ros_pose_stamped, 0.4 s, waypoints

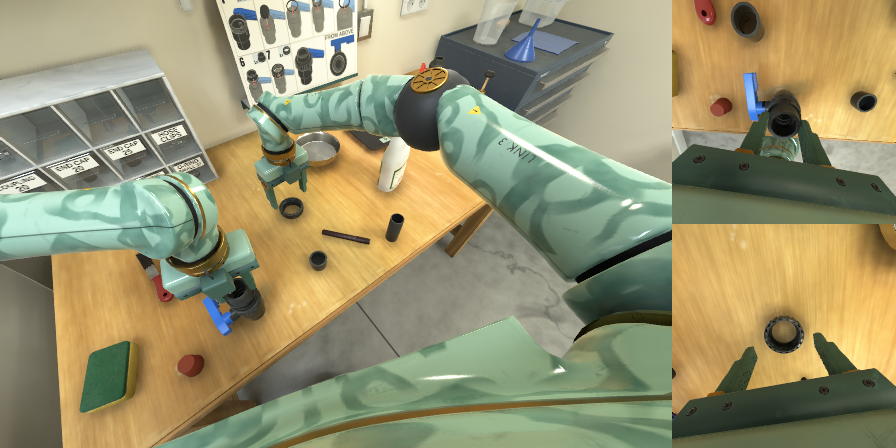R 571 -32 65, -1 2 -100, 42 -91 -2, 79. L 329 98 124, 0 0 -100, 18 -98 0, 41. Base. Head -17 54. Camera 130 -21 531, 56 -17 -81, -30 -96 0
right_pose: {position: {x: 0.5711, y: -0.0324, z: 0.0649}, orientation: {x: -0.976, y: -0.217, z: 0.003, w: 0.008}}
right_gripper: {position: 0.0793}
left_pose: {position: {x: 0.3290, y: 0.0975, z: 0.1237}, orientation: {x: -0.996, y: -0.090, z: 0.000, w: 0.001}}
left_gripper: {position: 0.0412}
base: {forward: 0.0000, left: 0.0000, turn_left: 0.000}
head: {pan: -0.301, tilt: 0.949}

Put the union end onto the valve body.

right_pose: {position: {x: 0.5698, y: -0.0303, z: 0.0301}, orientation: {x: -0.976, y: -0.218, z: 0.003, w: 0.010}}
left_pose: {position: {x: 0.3277, y: 0.0965, z: 0.1093}, orientation: {x: -0.996, y: -0.090, z: 0.001, w: 0.000}}
left_gripper: {position: 0.0382}
base: {forward: 0.0000, left: 0.0003, turn_left: 0.000}
